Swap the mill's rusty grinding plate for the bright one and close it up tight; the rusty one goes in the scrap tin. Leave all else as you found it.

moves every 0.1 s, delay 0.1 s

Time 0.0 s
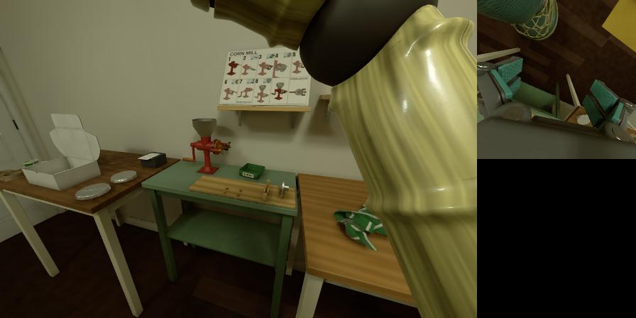C521 R415508287501600500400501507112e530479305

hold
B500500506
B500500520
R499500499 B500500537
B500500551
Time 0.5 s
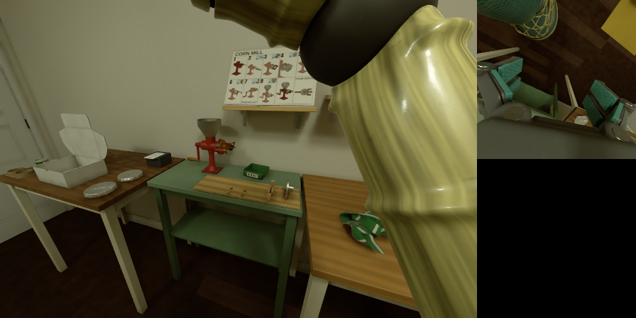C521 R415508287501600500400501507112e530479305

B500500559
B500500559
B500500552
B500500537
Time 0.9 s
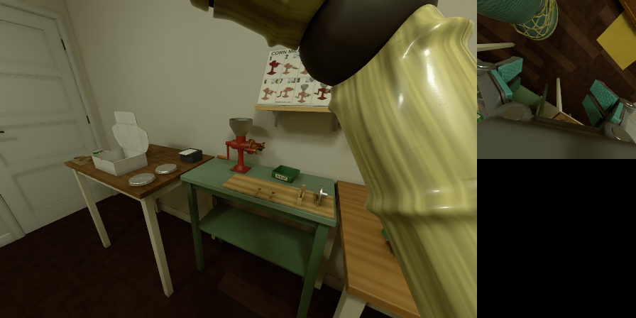C521 R415508287501600500400501507112e530479305

B500500519
hold
R501500501
hold
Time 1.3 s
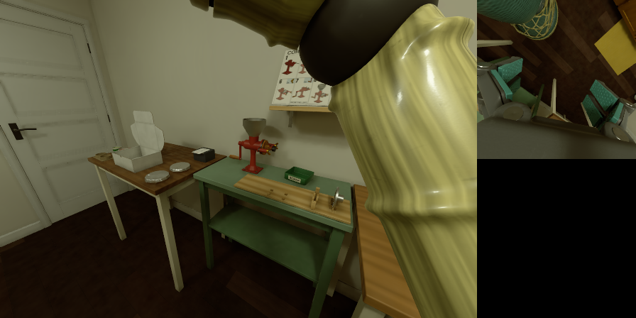C521 R415508287501600500400501507112e530479305

R500500500
hold
hold
hold
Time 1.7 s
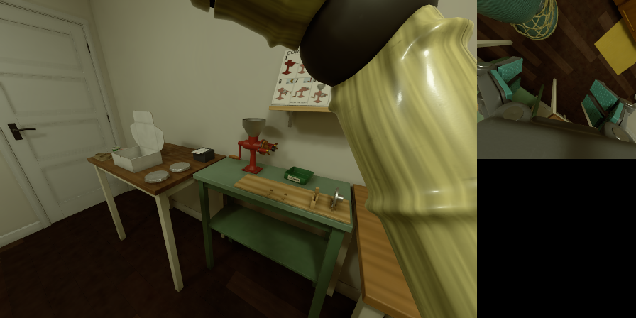C521 R415508287501600500400501507112e530479305

R490515523500509510460
R480530547499517520460
R481535560498520524460
R483534560498520524460e536519528
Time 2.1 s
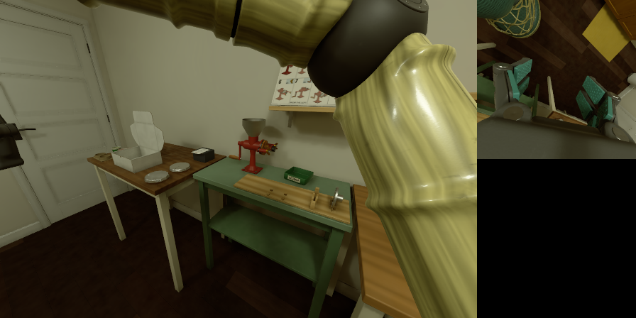C521 R408518303478598501406479527070e539484314

R487532557498519524460e538520526
R492532558497518525460e540523526
R497533558495517525468e542527526
R502532555493516524500e543529525
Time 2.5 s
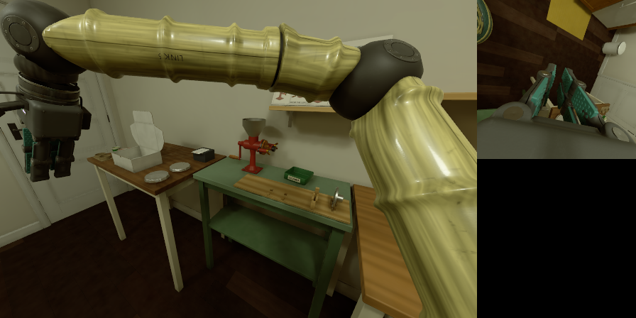C521 R404533328446584506430452552002e555494326

R508535554491516526500e548532524
R515539554490515528500e553535522
R524540549488514529500e555537518
R529538542487512528500e553533511
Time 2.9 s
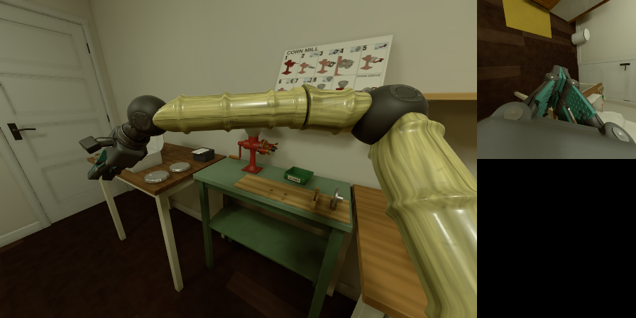C521 R409549351419558510466441573000e576509335

R531532529488508524500e546525504
R530526520489506520500e537514497
R530525515489505519500e525491486
R533522511489505518500e519482481
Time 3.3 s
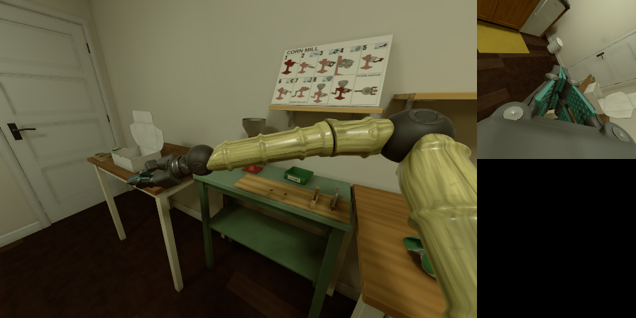C521 R422562362406531511493449586000e592514334

R537520510489505518500e523496488
R545521512488506521500
R556524514486508524500
R548519510488508520500
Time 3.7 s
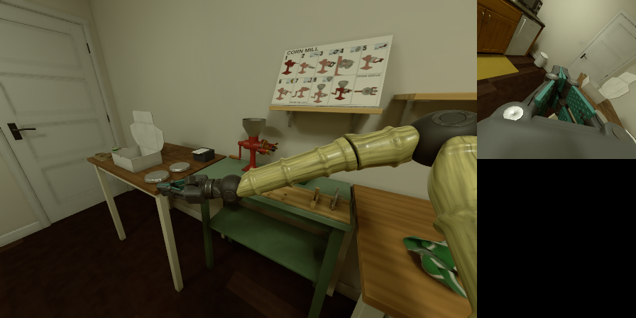C521 R443571367402503518516468593000e607521332

R523509504494504510500
hold
hold
hold
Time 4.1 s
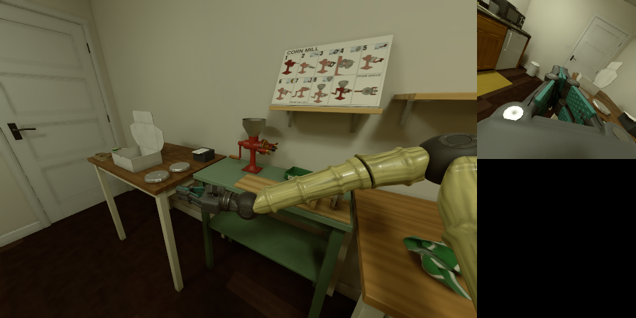C521 R449573368402495521522475594000e613527333

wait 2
R499499499
hold
R499499500
hold
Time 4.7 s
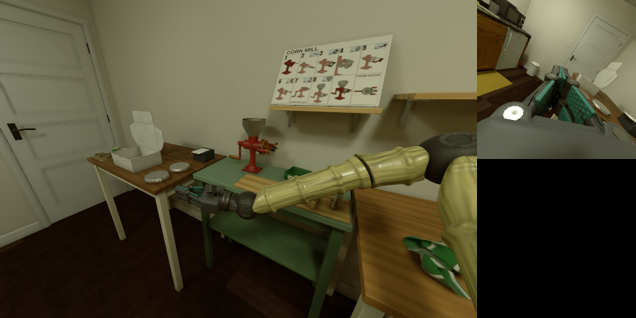C521 R449573368402496521522474594000e613527333

hold
R507500505499502500500
R517500511497504500500
R531499519496506499500
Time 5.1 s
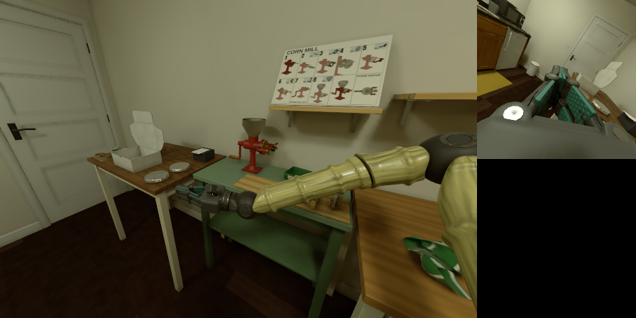C521 R451573370403496523524476594000e615527331

R541499526495507499500e533508482
R547498531496506499500
R551499534496505499500
R551499533496505499500
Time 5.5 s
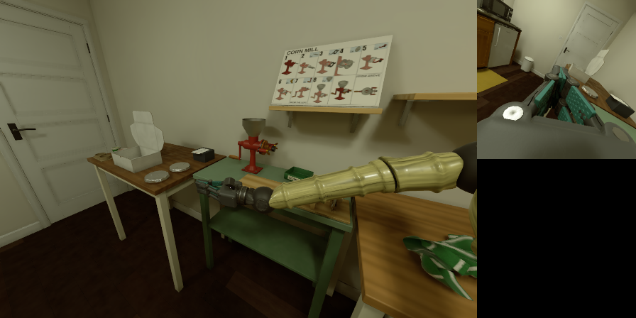C521 R469573382405499532532481593000e632533323

R551499534497505500500
R550498534498504500500
R550499535497504499500
R549498534497504499500
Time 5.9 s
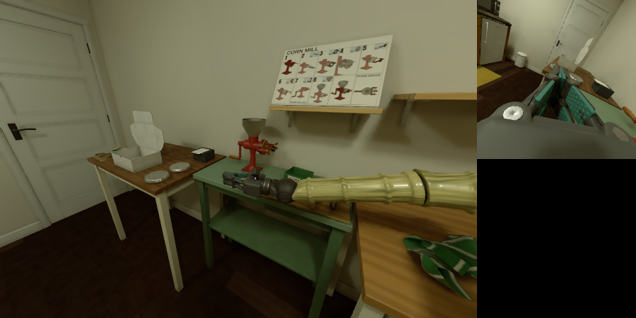C521 R491572397408501538538486591000e645541314

R548497534497504499500
R548498535497504500500
R548499536497504500500
R547499537497504499500
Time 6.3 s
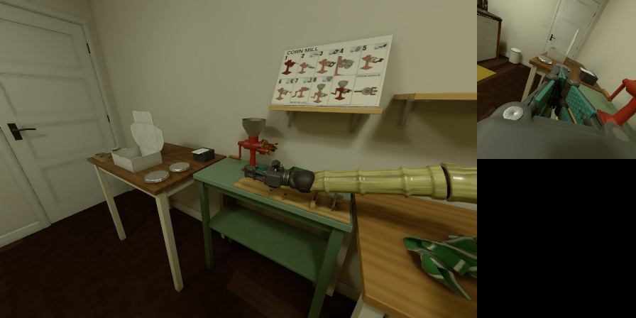C521 R513571413410503543543490590000e647531307

R546498537497505499500
R545498538497506499500
R544498539496506499500
R538498540495506499500
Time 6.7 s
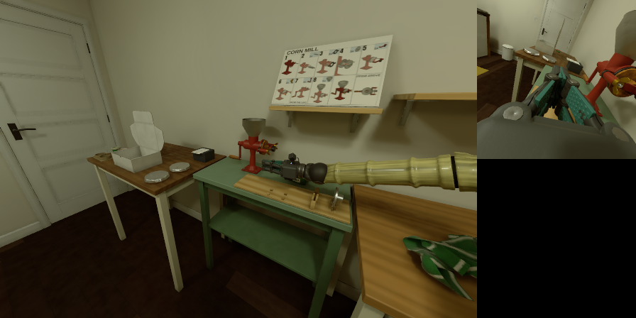C521 R534571430413506549549493587000e644525306

R529498539495507499500
R518499533496507499500
R509499523497506500500
R502499511
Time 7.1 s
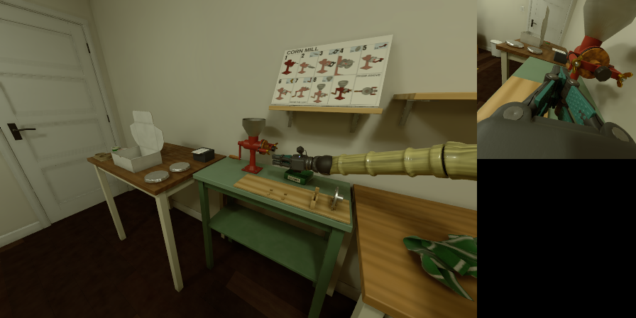C521 R545570445418511556556498583000e638522310

hold
R499500500500501500500
hold
hold
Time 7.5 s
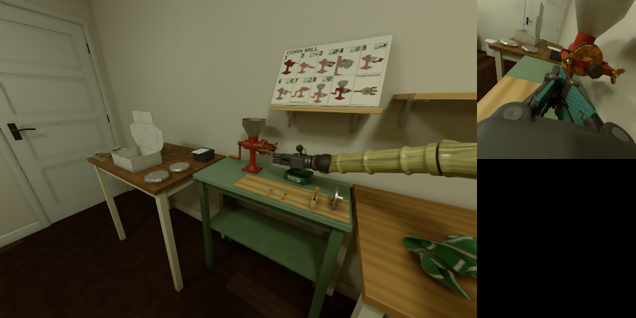C521 R546570447419511558558499581000e638522310

hold
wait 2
R491503501
R483506503499501499500
R481505506
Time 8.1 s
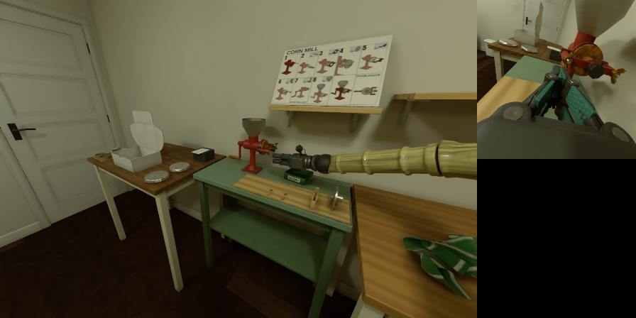C521 R543571447419512558558499581000e636523312

R486501506
R492500505
R496500504
R501501507
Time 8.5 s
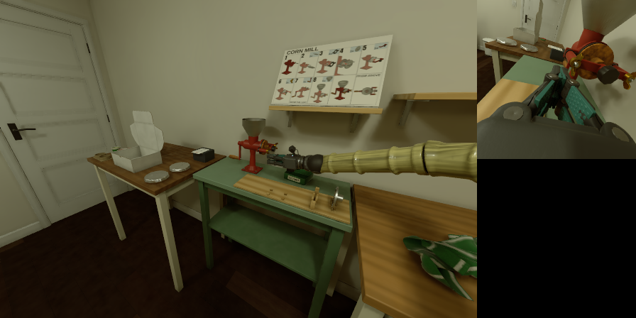C521 R538572450420513559559499581000e634523315

R507502513
R513501520
R515498524
R511492520500501502500
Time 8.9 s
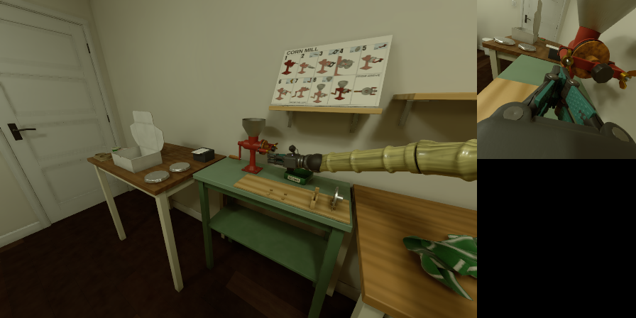C521 R542572456420512558559499581000e630523319

R504483509502501503500
R500476502503500504500e500497498
R499471502503500505500
R498469500503500505500
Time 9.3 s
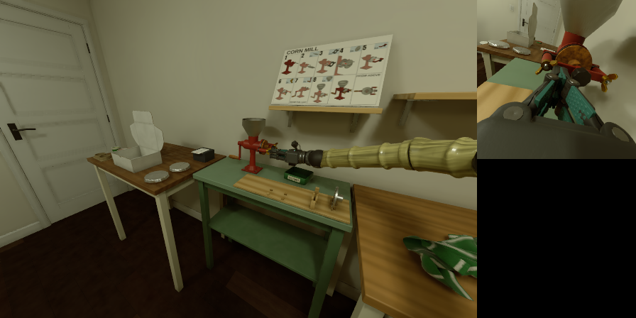C521 R544565460419507559559500581000e629523319

R498472498503501504500
R496482492502500503500
R491492486
R487498479
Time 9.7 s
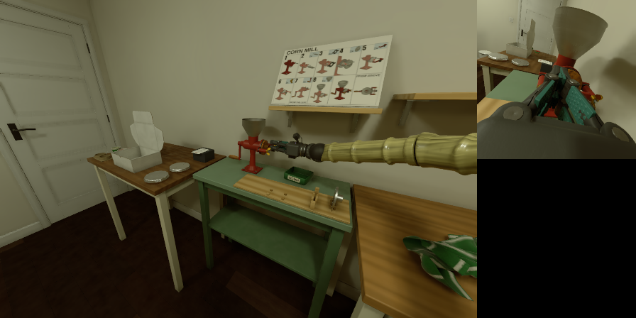C521 R542555458419501559559500581000e632522316

R484501475500500500500
R487508481499500499500
R494516491498500497500
R498524497498499496500
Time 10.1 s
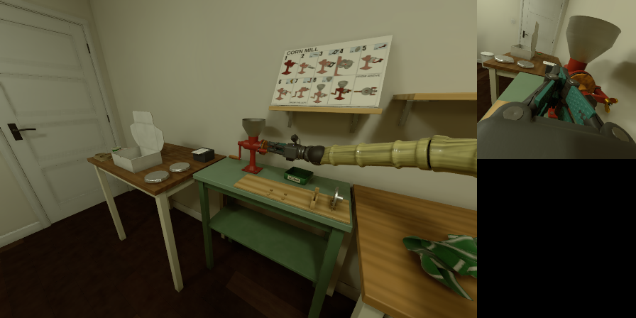C521 R538558450420502560560501580000e636523313

R500527498497499495500
R501530500496500495500
R502527501497500495500
R505519506
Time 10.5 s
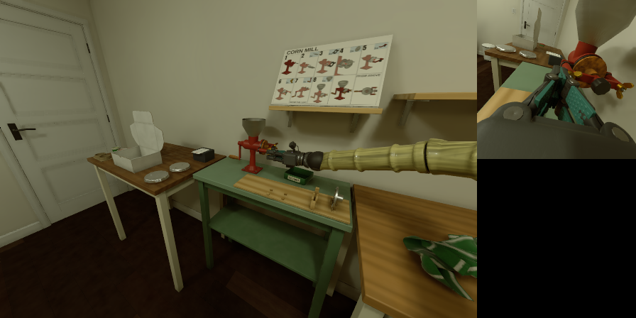C521 R538569450420510559559500580000e634523314

R509508513499500499500
R513501520
R514497523
R510491519501500501500
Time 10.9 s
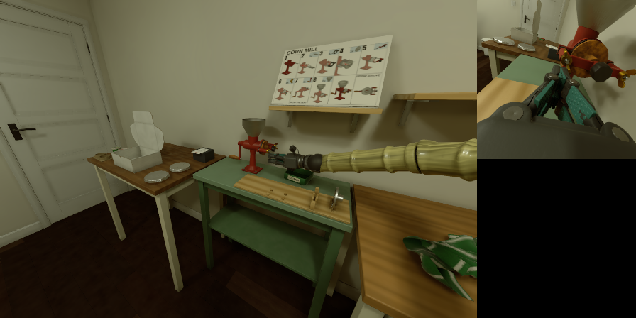C521 R542573456420512559559499581000e630523319

R504484510502500503500
R500476503502501504500
R499470501503501505500
R498468500503500505500
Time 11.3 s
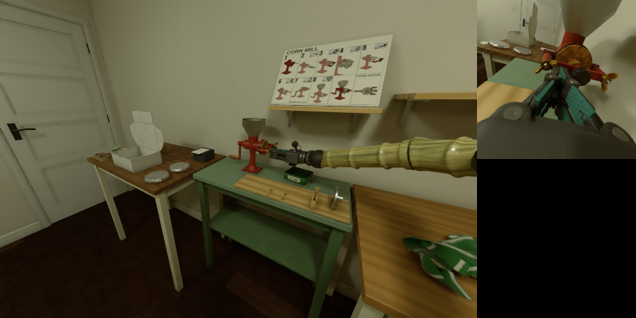C521 R544565460420507559559500581000e629523318

R498473498503500504500
R496482493502500503500
R492492486
R487498479
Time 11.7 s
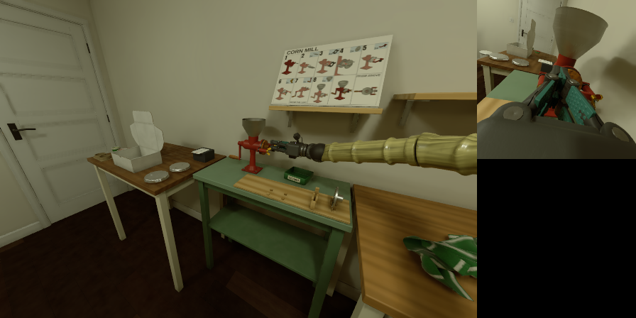C521 R543555458419501559559501581000e632522316

R484501475
R487508480499500499500
R494516491498500497500
R498524498498499496500
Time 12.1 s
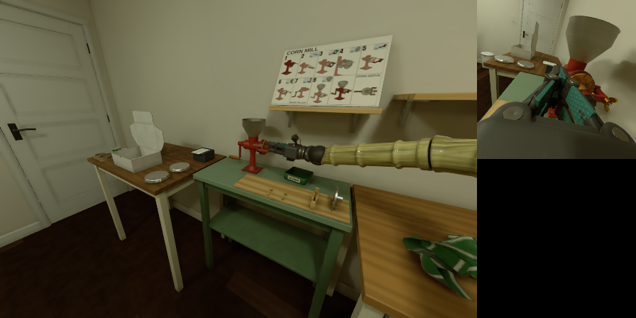C521 R538558450420502560560501580000e636523313

R499527499497499496500e494498504
R501530499497500495500e494498504
R502527500497500495500
R505518505
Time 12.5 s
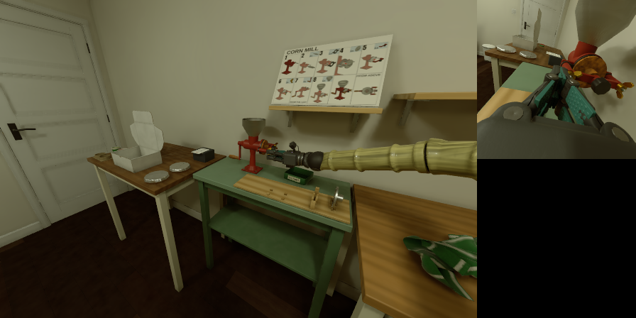C521 R538569449420510559559500580000e634522314

R508508513499500498500
R513502521
R515497524500500500500
R511491519501500502500
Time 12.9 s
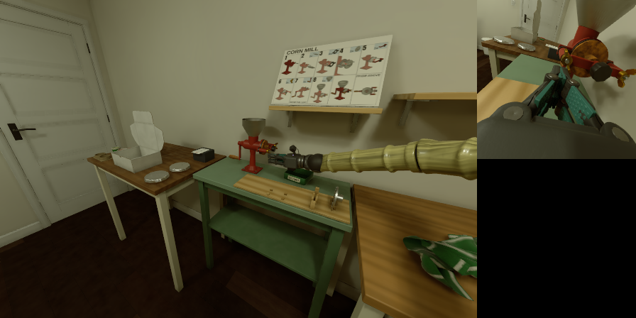C521 R542572456420513559559499581000e629522318

R504484509502500503500
R499476503502501504500
R499470502503501504500
R499469500503500505500
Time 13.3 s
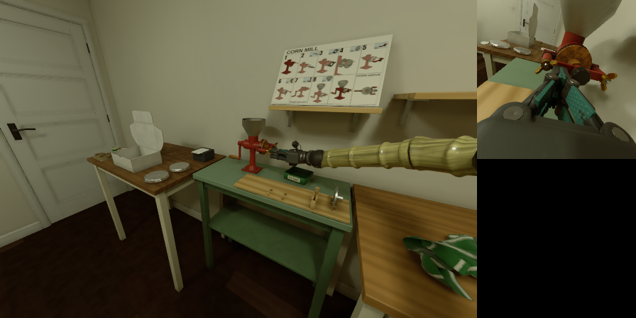C521 R544565460420507559559500581000e629522318

R498472498503500505500
R495482493
R491492486501500501500
R487497478
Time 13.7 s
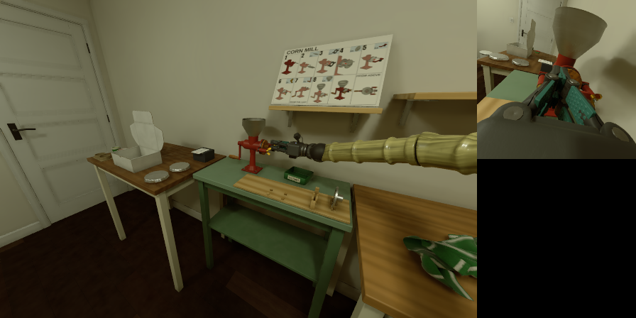C521 R543555458419502559559500581000e632521315

R484501475
R487508481499500499500
R494517492498500497500
R498524497497499496500
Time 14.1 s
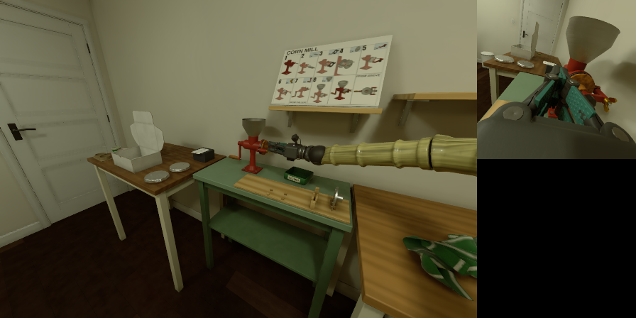C521 R538557450420502560560500580000e636522312

R501526498497499496500
R505517496
R509505496497500501500
R512497503488498510500
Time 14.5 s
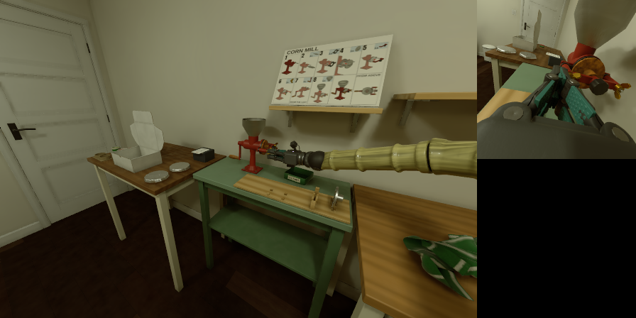C521 R540566448420507559559501581000e636522312

R511496511477496520526
R506498514472496524500
R502498511473496523500
R496498508483498515500
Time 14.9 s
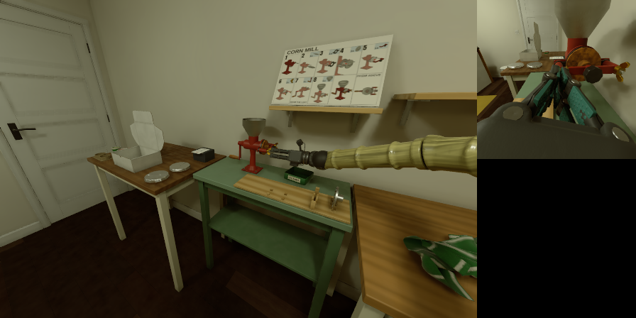C521 R544564453415503553549543576023e629520317

R491499507494500506474
hold
hold
hold
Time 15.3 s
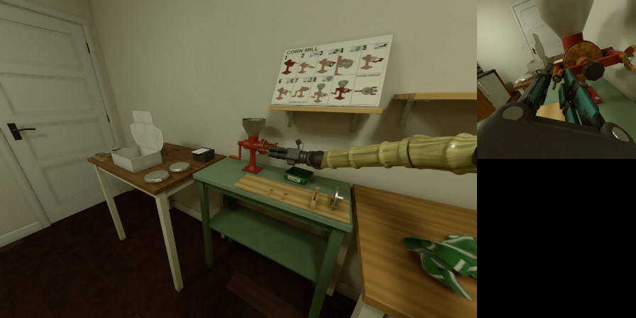C521 R542564455415501552544555571004e627521319

R499499499
hold
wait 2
R500499499520500487500e514516499
R500499499540500475500
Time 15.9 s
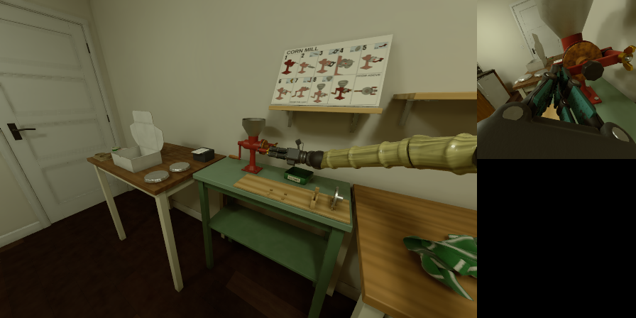C521 R541564455415501552545551573003e630523318

R501499499546499472500
R501498498547499471500
R502498498547500470500
R503499497547500470500
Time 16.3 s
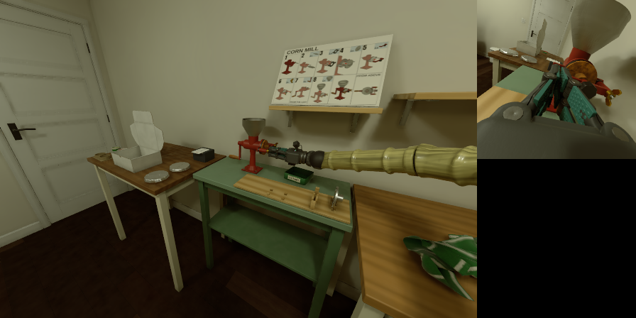C521 R542564455415500552550473582003e636532318

R505499496533500480500
R508499494513500492500
R511500491500500495500
R513501489495500492500
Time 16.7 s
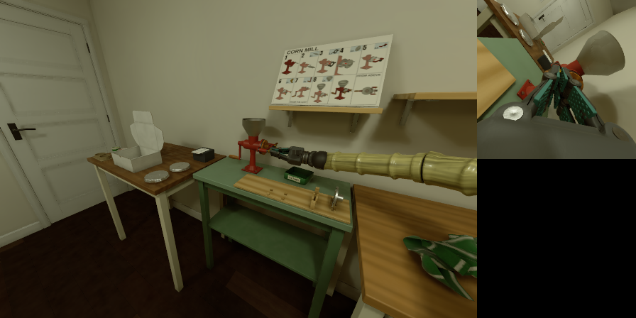C521 R544564453415501552538433564003e640534315

R509503487490500487500e490460485
R503505486486501482500
R497508486485502479500
R491510486484502477500
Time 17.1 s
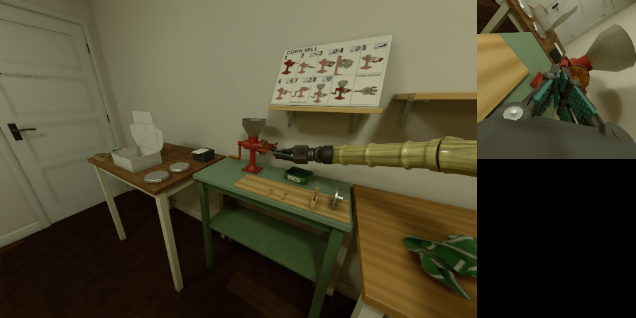C521 R548566447418527551525437574003e631513309

R487512485483502476500e432436496
R484514485483502476500e433449499
R481516485484501477500e432460503
R479518486484501477500e430467506
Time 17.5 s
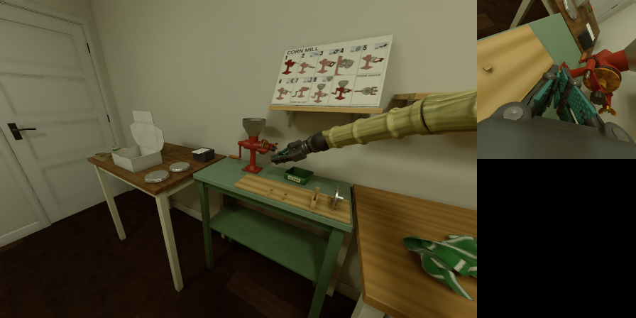C521 R543572441435563542508450586003e604490308

R477520486484502477500e431476509
R477521486484502476500e432485511
R480521488484502477500e428492514
R482522490483502477500e422498517
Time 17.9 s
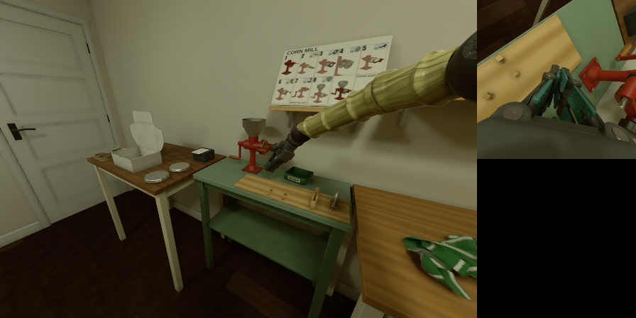C521 R535580435462589526496471596003e575483312

R484522492484502478500e424506518
R488522494486501479500e432514519
R493522496489501483500e450517517
R495522498492501489500e467516515
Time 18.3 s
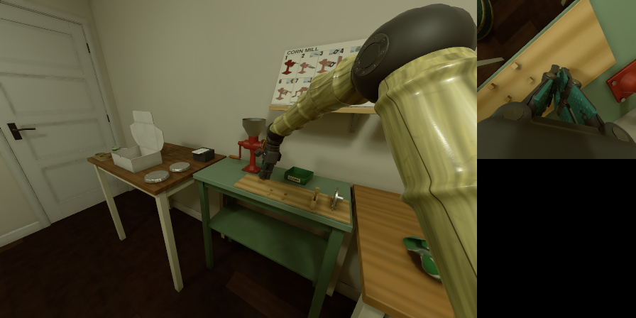C521 R530589431492600505493494600003e548487319

R498518499496500494500e483511510
R499512499498500498500
R499506499
R499505499500500500516
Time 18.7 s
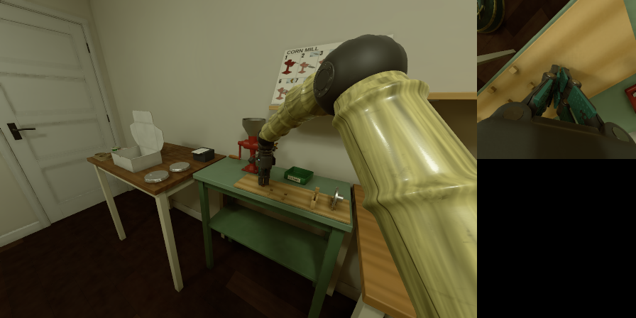C521 R529595431500600500494500600003e544490322

hold
hold
hold
hold
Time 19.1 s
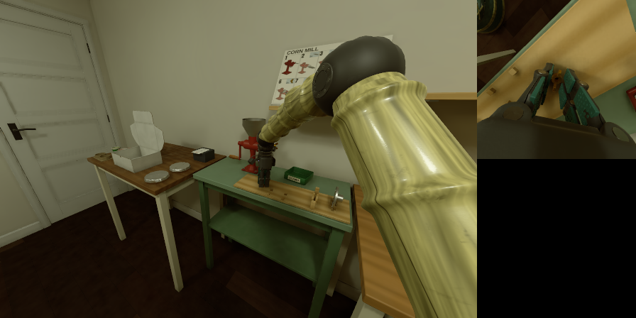C521 R529597431500600500494500600022e543490322

hold
hold
hold
hold
R500494500500500501500
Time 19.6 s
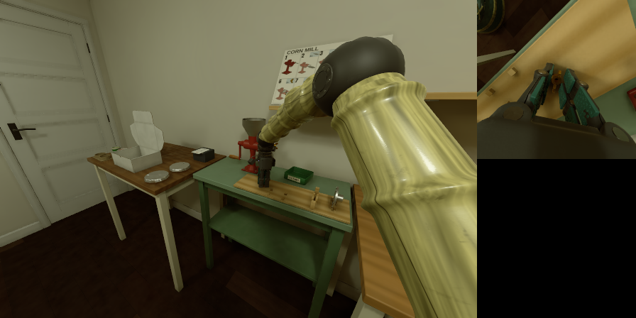C521 R529597431500600500493500600022e543490322

R501488501501501502500
R502481502502502506500
R503478503503504511500
R508477506505506517500
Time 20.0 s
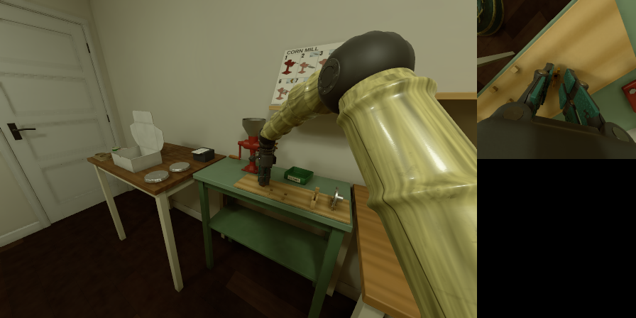C521 R530591431494600502496498600022e550488320

R512480510506507521500
R518482514506508522500
R521485518507509523478
R524487521507508524500
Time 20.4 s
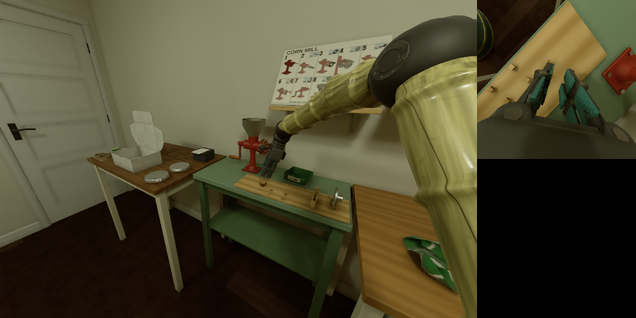C521 R535582437465593513509490599022e574488318

R528488523507508523500
R530490526507508523500
R529491527507509524500
R529493528507509524500
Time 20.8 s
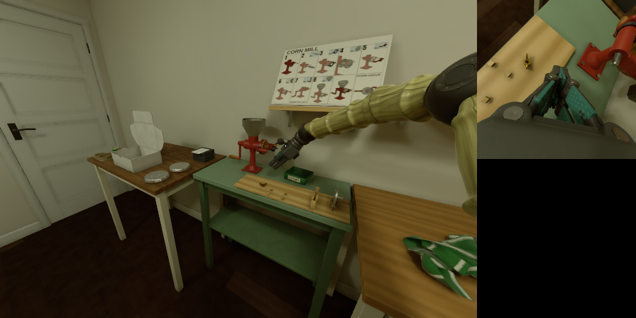C521 R547577447438574527525486596000e601499319

R528493529508509523500
R525495528508509523500
R521495527508508524500
R516496526507508524500
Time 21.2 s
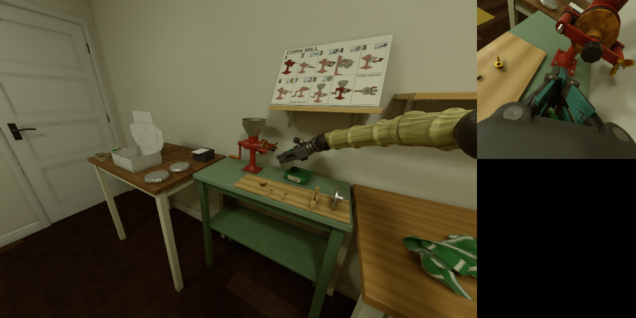C521 R557574459422546542541488590000e621517321

R512497524507509524500
R505498521507509523500
R500498517507508521500
R497499513506506516500
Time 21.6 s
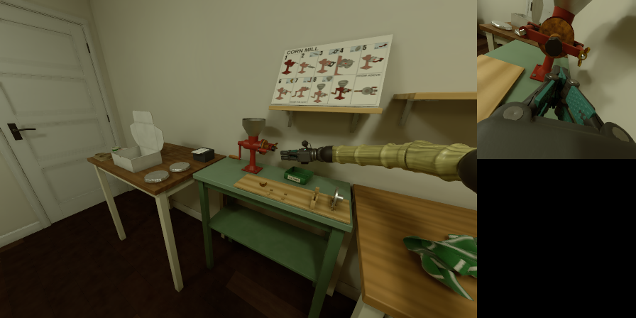C521 R561573470417514555555497584000e632537324

R496499507504504510500
R497499503502502505500
hold
R499500500500500501500
